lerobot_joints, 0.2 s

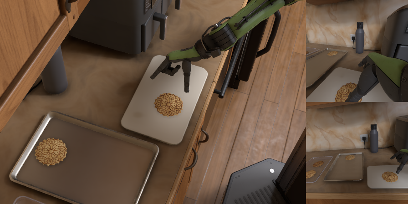R joints -26 43 116 -39 92, 434 -330 1005, 48 33 -81, 71 -69 13, 72, tips 15 -12 123, 15 106 124, 6 44 75, -10 40 66. Torso joints 886. Camera 891 469 2169, -26 -52 -81, -91 41 3
{"j1.pos": -25.9, "j2.pos": 42.8, "j3.pos": 116.5, "j4.pos": -39.1, "j5.pos": 91.5, "grip.pos": 75, "thumb_x.pos": 15.1, "thumb_y.pos": -12.3, "thumb_z.pos": 123.0, "index_x.pos": 15.4, "index_y.pos": 105.5, "index_z.pos": 123.8, "middle_x.pos": 5.9, "middle_y.pos": 43.9, "middle_z.pos": 74.7, "ring_x.pos": -10.1, "ring_y.pos": 40.4, "ring_z.pos": 66.2, "t1.pos": 885.8}

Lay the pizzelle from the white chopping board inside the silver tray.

{"j1.pos": -24.0, "j2.pos": 35.8, "j3.pos": 115.9, "j4.pos": -47.0, "j5.pos": 88.6, "grip.pos": 75, "thumb_x.pos": 14.9, "thumb_y.pos": -12.0, "thumb_z.pos": 123.1, "index_x.pos": 15.7, "index_y.pos": 105.6, "index_z.pos": 124.2, "middle_x.pos": 5.8, "middle_y.pos": 43.0, "middle_z.pos": 75.2, "ring_x.pos": -10.2, "ring_y.pos": 39.9, "ring_z.pos": 66.5, "t1.pos": 885.8}
